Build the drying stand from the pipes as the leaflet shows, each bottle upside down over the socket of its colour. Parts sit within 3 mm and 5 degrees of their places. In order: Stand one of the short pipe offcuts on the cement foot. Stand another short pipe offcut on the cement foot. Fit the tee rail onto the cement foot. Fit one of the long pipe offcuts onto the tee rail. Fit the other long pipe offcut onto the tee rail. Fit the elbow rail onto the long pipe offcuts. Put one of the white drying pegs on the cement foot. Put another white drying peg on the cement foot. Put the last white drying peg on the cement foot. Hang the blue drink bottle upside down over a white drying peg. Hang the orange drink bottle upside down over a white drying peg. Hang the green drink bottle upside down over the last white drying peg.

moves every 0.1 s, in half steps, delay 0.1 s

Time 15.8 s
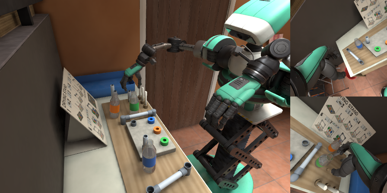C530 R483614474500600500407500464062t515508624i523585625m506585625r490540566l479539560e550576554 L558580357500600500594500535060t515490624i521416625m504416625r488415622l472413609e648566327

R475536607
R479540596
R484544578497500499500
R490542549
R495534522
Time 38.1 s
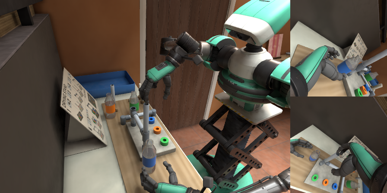C530 R513584392496600499407496464062t515508624i524585625m507585626r490541565l479539560e533561485 L511637356465509593594500535068t515495624i521412625m503412625r487412622l473409609e619590334

R500526500
R500530500
R500536500
R498538501m500501501
R500540500
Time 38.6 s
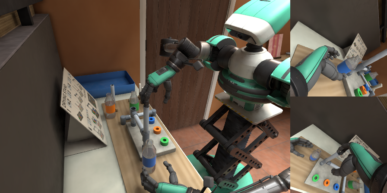C530 R513588392495600498407494464062t515508624i524586625m507585625r490540566l479539560e532563486 L511637356465509593594500535068t515495624i521412625m503412625r487412622l473409609e619590334

R500540500i499499500
R500546500
R498548501m500500502
R496546500
R494534501i500496501m500498503
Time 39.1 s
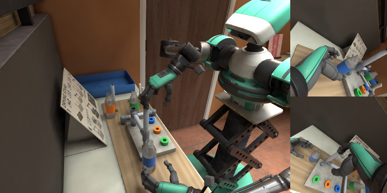C530 R513590392491600496407490465064t515508624i524588625m506587624r490540566l479539560e532565486 L512636357465509593594500535068t515495624i521412625m503412625r487412622l473409609e619590334

R494520501i500495501
R496502500m500497503
R496486500i500495500m500498503
R496474502
R496466506i500501500e504476503
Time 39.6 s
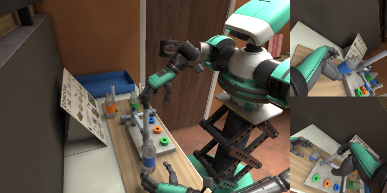C530 R513590392493600498407493464061t515508624i523584626m506585626r490540566l479539560e532564485 L511637356465509593594500535068t515495624i521412625m503412625r487412622l473409609e619590334

R486474531m500501499e497486526
R465492561501500497500i500503500m500501498e489502556
R448512587e485522585
R439522600e488526596
R438526602501500497500e494524596
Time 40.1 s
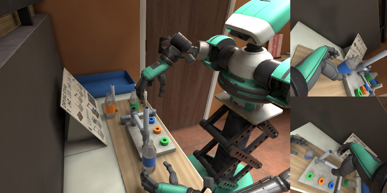C530 R507586402496600499407496464062t515508624i524585626m506585626r490540566l479539560e530563495 L511637356465508593594500535068t515495624i521412625m503412625r487412622l473409609e619590334

R440524602e502522592
R442526601501500497500e508522591
R442526601e513522589
R440528602501500497500e518520584
R439526600e522518578
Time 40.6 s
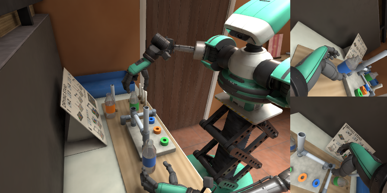C530 R493591425497600499407497464062t515508624i524586626m506585625r490540566l479539560e531569518 L511637356465509593594500535068t515495624i521412625m503412625r487412622l473409609e619590334

R439524600e525516572
R439524600e526514565
R440524602499500498500e528512560
R440528602501500497500e527512552
R440524602e526508545
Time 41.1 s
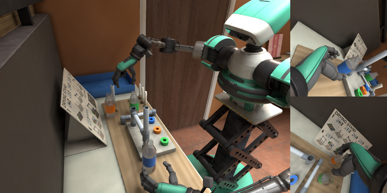C530 R477597450498600499407498464062t515508624i524586626m506585625r490540566l479539560e537573536 L511637356465509593594500535068t515495624i521412625m503412625r487412622l473409609e619590334

R440528602
R440524602500502500500
R441526599501502497500
R444528593
R450536581
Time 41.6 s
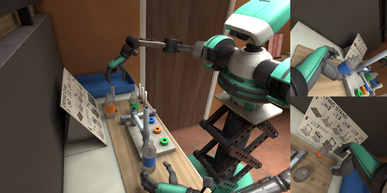C530 R460605478500600500406500465062t515508624i524586626m506585625r490540566l479539560e543575545 L511637356465509593594500535068t515495624i521412625m503412625r487412622l473409609e619590334

R467538556
R484536527
R496522506
hold
R502500499
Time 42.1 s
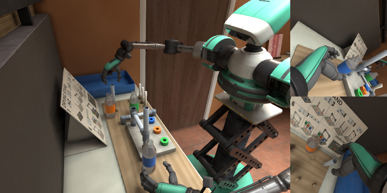C530 R453613490501600500406501465062t515508624i524586626m506585625r490540566l479539560e544578547 L511637356465509593594500535068t515495624i521412625m503412625r487412622l473409609e619590334

hold
hold
R498508501t500505500i500496500m500495500
R497518499t500510500i500490500m500490500
R497534499t500512500i500488500m500488500
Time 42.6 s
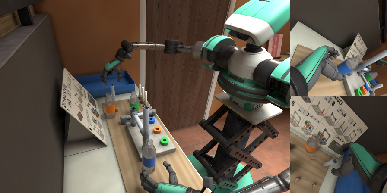C530 R453614490500600500406500465060t515509624i524585626m506584625r490540566l479539560e545578547 L511637356465509593594500535068t515495624i521412625m503412625r487412622l473409609e619590334

R497542499t500511500i500488500m500488500
R498540501t500510500i500487500m500488500
R501528502t500510500i500488500m500489500e501502502
Rt500509500i500494500m500494500e502496504
R502502499t500504500i500496500m500496500
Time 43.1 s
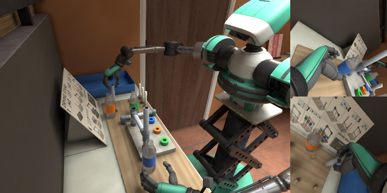C530 R452623490500600500406501465024t515526625i524565626m506565626r490540566l479539560e545580547 L511637356465509593594500535068t515495624i521412625m503412625r487412622l473409609e619590334

Rt500499500m500499500
Rt501510497i499493498m500493497r500500499l500500499
Rt502522492i498488496m500489495r500500497l501500497
R500496500t502523492i498489496m500489495
R500484500t502520493r500500497l501501497
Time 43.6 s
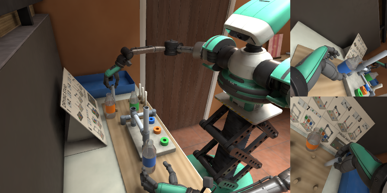C530 R452623490500600500406500465014t515531624i523559625m506561625r490540565l479539559e545579547 L511637356465509593594500535068t515495624i521412625m503412625r487412622l473409609e619590334

R502468499t501515495i499492497m499491496r500500497l501500497
R506442490t500511497i499495499m499493498
R513424476t500509498r500500497l500500498
R531426448t500508498i499496499m500494498l500500498
R547442422t500507498i500497499m500495498r500501497l500501498
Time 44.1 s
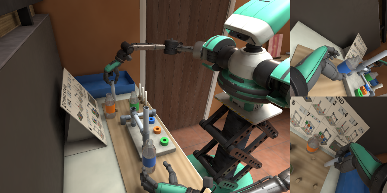C530 R453613488500600500406500465014t515531624i523559625m506561625r490540560l479539554e544577547 L511637356465509593594500535068t515495624i521412625m503412625r487412622l473409609e619590334

R556452407t500505499i500498499m500497499
R557454405i500499499l500501499e479482470
R557454405t500504499r499502500l500501500e476480463
R558454404t500505499m500497499l500501501e476480458
R558456404t500506499r500501501e472482449
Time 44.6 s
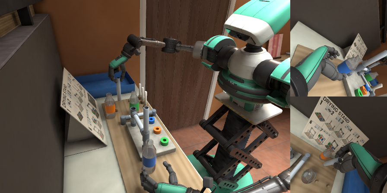C530 R466600467500600500406500465016t515530624i524559625m506561626r490541558l479540552e540573541 L511637356465509593594500535068t515495624i521412625m503412625r487412622l473409609e619590334

R557454405t500508498i500497500m500496498e474482446
R557456405502500499500r500501499l500500499e474480440
R555452405i499496499m500495498e476476436
R555462410t500506498i499497499e478474431
R548466420t500504499i499498499m500496499r500499500l501500500
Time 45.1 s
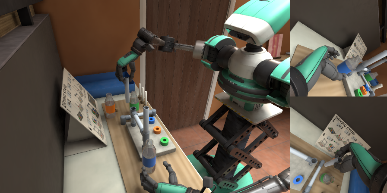C530 R481589443501600501406501465015t515531624i524559625m506562625r490543558l478541552e534569527 L511637356465509593594500535068t515495624i521412625m503412625r487412622l473409609e619590334

R532490447t500504499i500499500m500497499r500499502l501500501
R517514474t500505499l501499502
R506518493
Rr500500501
hold
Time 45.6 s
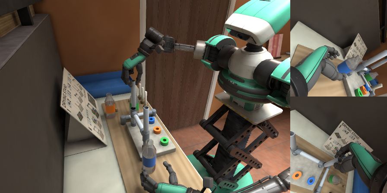C530 R488587431501600501406501465016t515530624i524559626m506561626r490542559l479540554e531567518 L511637356465508593594500535068t515495624i521412625m503412625r487412622l473409609e619590334

hold
Rt500503499r500499501l500500501
hold
R498502501i500499499m500498499r500499502l500500502
R494506501496500502500t500505499m500497499
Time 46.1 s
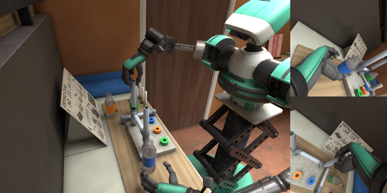C530 R488587431501600501406501465016t515529624i524559626m506561626r490541561l479540555e531567518 L511637356465509593594500535068t515495624i521412625m503412625r487412622l473409609e619590334

R494510501t500507499i499498500m500496499r500501500l501500500
R497510499t501511497i499496499m500494498r500501498l500501498
R500512500t501512497i499495498m500493497r500500497
R500512500t500509498i499496499m500494498r500500497l500500498
R501514502t500506498i500498499m500495498l500501498
